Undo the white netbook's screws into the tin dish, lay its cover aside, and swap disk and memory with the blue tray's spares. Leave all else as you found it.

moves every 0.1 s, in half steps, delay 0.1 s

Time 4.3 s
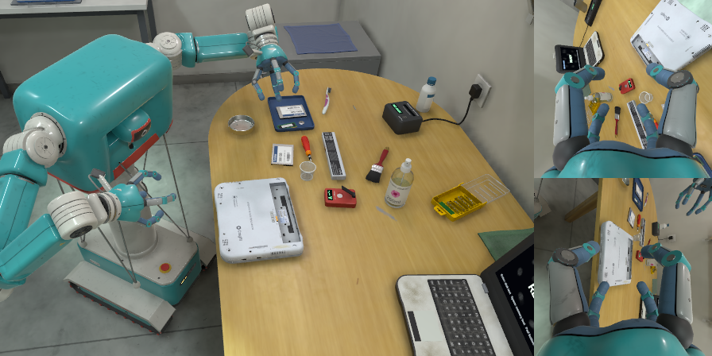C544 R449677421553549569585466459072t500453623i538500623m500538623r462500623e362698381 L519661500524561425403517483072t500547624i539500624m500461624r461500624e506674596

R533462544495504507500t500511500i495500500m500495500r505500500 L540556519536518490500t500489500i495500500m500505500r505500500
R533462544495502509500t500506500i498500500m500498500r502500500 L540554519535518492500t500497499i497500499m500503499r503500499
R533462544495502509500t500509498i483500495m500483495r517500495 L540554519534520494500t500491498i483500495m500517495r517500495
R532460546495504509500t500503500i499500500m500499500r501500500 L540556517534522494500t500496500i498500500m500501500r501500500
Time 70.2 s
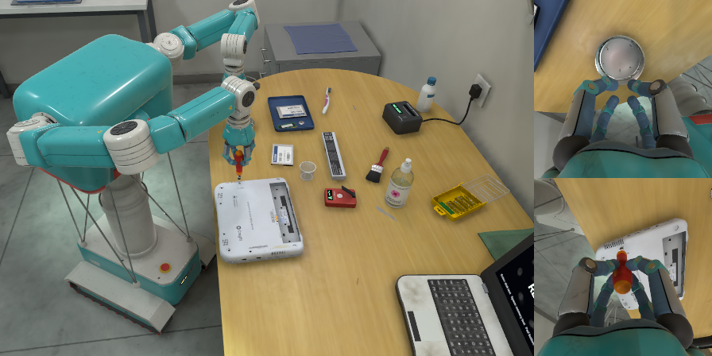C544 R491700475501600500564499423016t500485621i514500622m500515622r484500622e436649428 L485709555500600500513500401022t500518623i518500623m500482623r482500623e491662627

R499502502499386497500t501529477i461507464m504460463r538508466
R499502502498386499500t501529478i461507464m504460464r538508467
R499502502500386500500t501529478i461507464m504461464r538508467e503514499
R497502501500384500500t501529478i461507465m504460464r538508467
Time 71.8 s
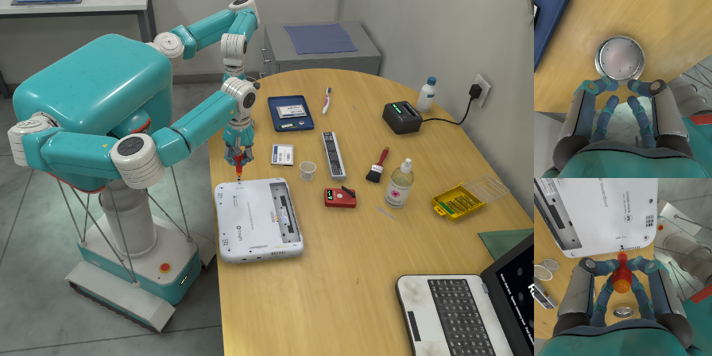C544 R491700475499600501423498564016t500485621i514500622m500515622r484500622e438658427 L485709555500600500513500401022t500518623i518500623m500483623r482500623e491662627

R500500500499386497500t501529478i461507465m504461465r538509467e500504500
R500500500501386498500t501529478i461507465m504461465r538509467
R501502498501386498500t501529478i461507464m504461464r538509467
R501502498501386498500t501529478i461507464m504461464r538509467
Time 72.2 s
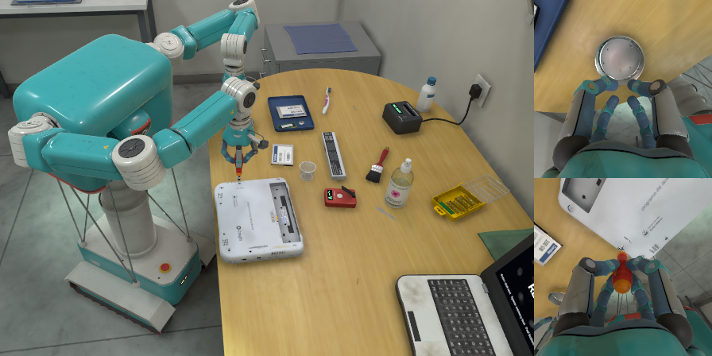C544 R491700475499600500401499486016t500485621i514500622m500515622r484500622e439659427 L485709555500600500513500401022t500518623i518500623m500482623r482500623e491662627

R500500500499410497500t501529478i461507464m504461464r538509467e500498500
R500496500499454497500t501529478i461507464m504461464r538509467
R500494500t501529478i461507464m504461464r538509467
R500490500500498500500t501525483i465508472m505465472r533510475
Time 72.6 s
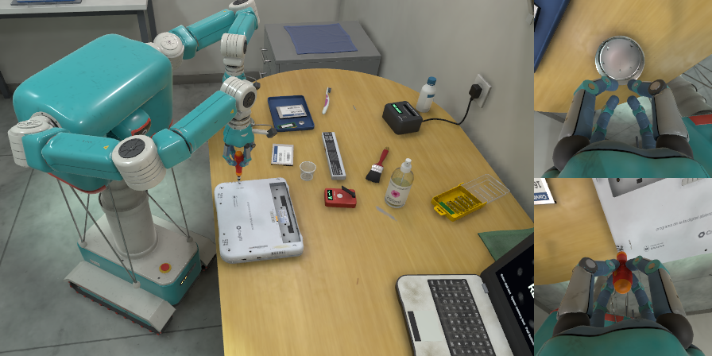C544 R491700475499600499420499440016t500485621i514500622m500515622r484500622e439659427 L485709555500600500513500401022t500518623i518500623m500482623r482500623e491662627

R499486502t501522486i469508477m506469478r529510481
R497484501t501522486i469508477m505467474r529510481
R497486501t501522486i469508477m505464470r529510480
R498484499t501522486i469508477m505464470r529510480
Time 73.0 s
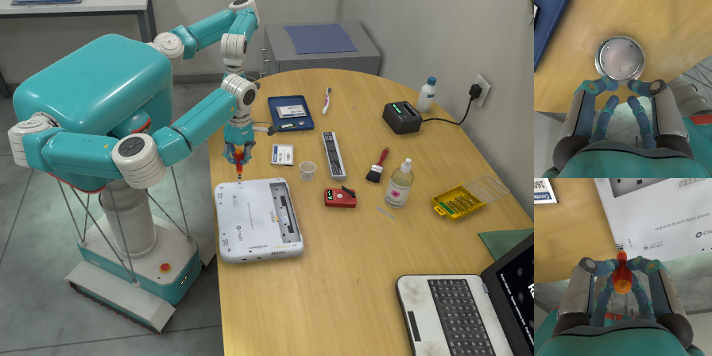C544 R491698475499600499421499439017t500484622i514500622m500515622r484500622e439658428 L485709555500600500513500401022t500518623i518500623m500483623r482500623e491662627

R497486501t501523486i469508477m505464471r529510480
Rt501523486i469508477m505464471r529510480
Rt501523486i469508477m505464471r529510480
Rt501523485i469508477m505465470r529510480
Rt501523485i469508477m505465470r529510480
R499498502500526500500t501523485i469508477m505465471r529510480
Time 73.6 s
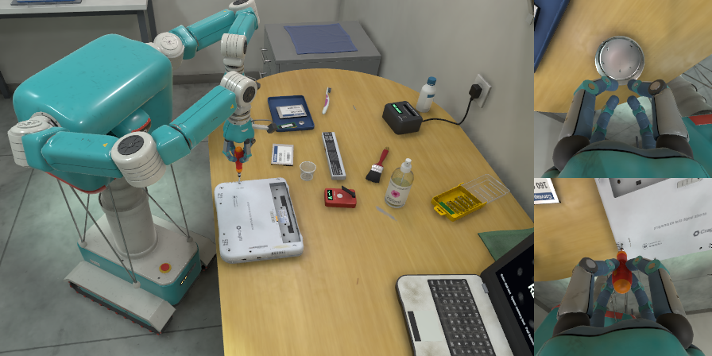C544 R491696475499600499421499439017t500484622i514500622m500514622r484500622e439657428 L485709555500600500513500401022t500518623i518500623m500483623r482500623e491662627

R499502502500570500500t501523485i469508477m505465471r529510480
R497504501500600500500t501523485i469508477m505465471r529510480
R497502501499610502500t501524484i467507475m505463469r531509478
R497500501499612502500t501527481i464507470m504461463r534509473e498490499
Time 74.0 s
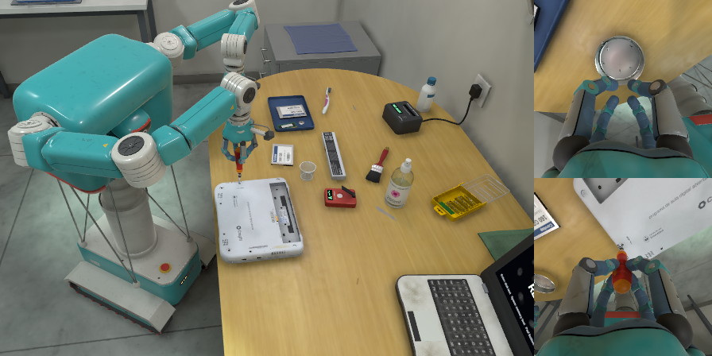C544 R491697475499600500402499478017t500484622i514500622m500514622r484500622e439658428 L485709555500600500513500401022t500518623i518500623m500483623r482500623e491662627

R499498502500612500500t501529477i461506465m504459458r537508468
R499498502500614500500t501530476i460506463m504458457r539508466
R497498501499612502500t501530477i460506463m504460462r539508467
R499498502499612502500t501530477i460506463m504461465r538508467e499492497
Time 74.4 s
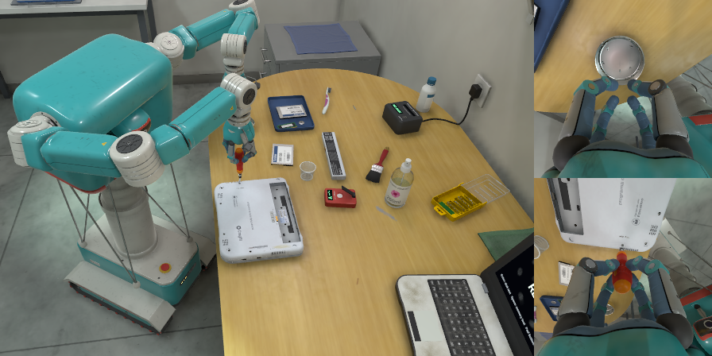C544 R491698475499600501418499557016t500484622i514500622m500514622r484500622e438657427 L485709555500600500513500401022t500518623i518500623m500483623r482500623e491662627

R499498502500612500500t501530477i460506463m504461464r538508467
R499498502499614502500t501530477i460506463m504460462r538508467
R499498502499612502500i460506463m504460461r538508466e497490501
R499500502499612502500i460506463m504460462r538508466
